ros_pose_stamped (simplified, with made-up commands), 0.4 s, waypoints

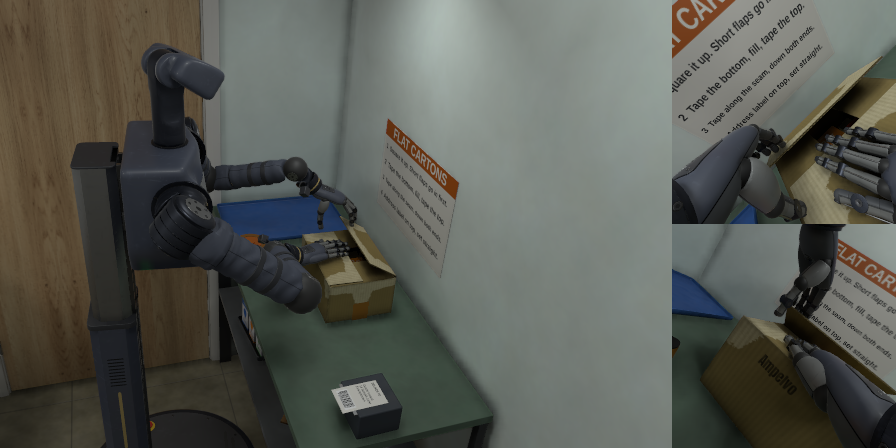R 463 193 75, 41 21 -89, 80 39 46, 30, tips 54 104 75, 26 144 97, 5 154 101, -17 145 98, -40 123 85. L 527 282 177, 16 -2 -99, -98 12 -16, 80, tips 15 1 124, 21 -93 126, 4 -94 126, -12 -96 121, -27 -93 108. Base. Camera 70 -1350 1153, 23 83 -50, 97 -22 8
right_pose: {position: {x: 0.4626, y: 0.1931, z: 0.0750}, orientation: {x: 0.513, y: 0.825, z: 0.204, w: 0.120}}
right_gripper: {position: 0.0298}
right_thumb: {thumb_x: 0.0544, thumb_y: 0.1042, thumb_z: 0.0746}
right_index: {index_x: 0.0262, index_y: 0.1441, index_z: 0.0966}
right_middle: {middle_x: 0.0048, middle_y: 0.1538, middle_z: 0.1014}
right_ring: {ring_x: -0.0170, ring_y: 0.1452, ring_z: 0.0977}
right_little: {little_x: -0.0395, little_y: 0.1227, little_z: 0.0854}
left_pose: {position: {x: 0.5266, y: 0.2822, z: 0.1775}, orientation: {x: -0.659, y: 0.747, z: -0.062, w: 0.053}}
left_gripper: {position: 0.0800}
left_thumb: {thumb_x: 0.0149, thumb_y: 0.0013, thumb_z: 0.1243}
left_index: {index_x: 0.0212, index_y: -0.0929, index_z: 0.1258}
left_middle: {middle_x: 0.0040, middle_y: -0.0944, middle_z: 0.1256}
left_ring: {ring_x: -0.0123, ring_y: -0.0955, ring_z: 0.1213}
left_little: {little_x: -0.0271, little_y: -0.0926, little_z: 0.1079}
base: {forward: 0.0000, left: 0.0000, turn_left: 0.000}

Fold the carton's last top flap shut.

right_pose: {position: {x: 0.4686, y: 0.1910, z: 0.0652}, orientation: {x: 0.517, y: 0.828, z: 0.184, w: 0.116}}
right_gripper: {position: 0.0310}
right_thumb: {thumb_x: 0.0556, thumb_y: 0.1013, thumb_z: 0.0786}
right_index: {index_x: 0.0287, index_y: 0.1407, index_z: 0.0996}
right_middle: {middle_x: 0.0049, middle_y: 0.1537, middle_z: 0.1016}
right_ring: {ring_x: -0.0183, ring_y: 0.1450, ring_z: 0.0958}
right_little: {little_x: -0.0388, little_y: 0.1211, little_z: 0.0875}
left_pose: {position: {x: 0.5327, y: 0.2855, z: 0.1532}, orientation: {x: -0.654, y: 0.742, z: -0.112, w: 0.095}}
left_gripper: {position: 0.0792}
left_thumb: {thumb_x: 0.0151, thumb_y: 0.0010, thumb_z: 0.1237}
left_index: {index_x: 0.0207, index_y: -0.0930, index_z: 0.1264}
left_middle: {middle_x: 0.0040, middle_y: -0.0938, middle_z: 0.1257}
left_ring: {ring_x: -0.0123, ring_y: -0.0959, ring_z: 0.1216}
left_little: {little_x: -0.0280, little_y: -0.0958, little_z: 0.1063}
